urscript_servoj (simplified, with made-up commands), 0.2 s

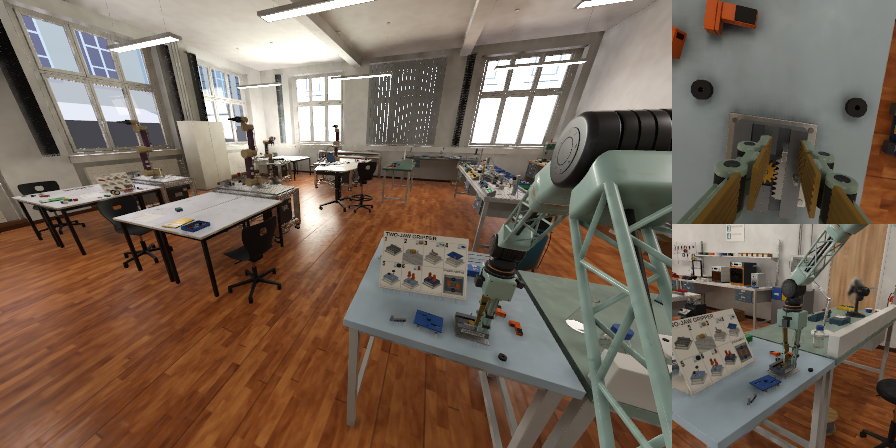R joints 12 47 93 0 40 86, 856 -178 65, 0 0 -100, -99 15 0, 34. Torso joints 143. Base. Camera 70 231 761, 90 21 -38, 23 -97 0
servoj([0.2124, 0.8193, 1.6178, 0.0016, 0.7040, 1.5056])
rq_move(206)
set_torso([0.143])
set_base([0.000, 0.000, 0.0000])

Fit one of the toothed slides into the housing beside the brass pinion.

servoj([0.2114, 0.8036, 1.6170, 0.0021, 0.7198, 1.4934])
set_base([0.000, 0.000, 0.0002])
